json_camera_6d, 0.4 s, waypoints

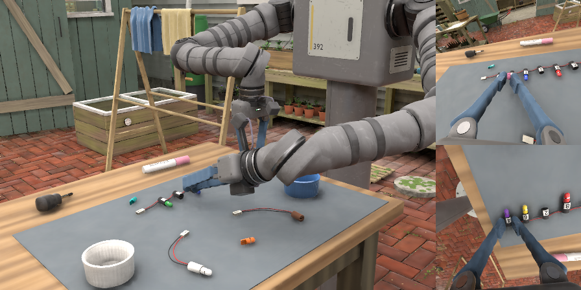R 88 40 1164, 3 95 31, -79 21 -58, 15. L -53 80 939, -72 24 66, 69 13 71, 8. Camera 413, -2 -95 -31
{"right": {"position": [0.088, 0.040, 1.164], "rotation": [0.617, 0.228, -0.753, -0.786, 0.213, -0.580], "gripper": 0.015}, "left": {"position": [-0.053, 0.080, 0.939], "rotation": [-0.078, -0.962, 0.260, 0.693, 0.135, 0.708], "gripper": 0.008}}

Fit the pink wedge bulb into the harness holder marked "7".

{"right": {"position": [0.085, 0.026, 1.157], "rotation": [0.620, 0.228, -0.751, -0.784, 0.216, -0.582], "gripper": 0.028}, "left": {"position": [-0.052, 0.077, 0.936], "rotation": [-0.081, -0.955, 0.285, 0.727, 0.139, 0.672], "gripper": 0.000}}
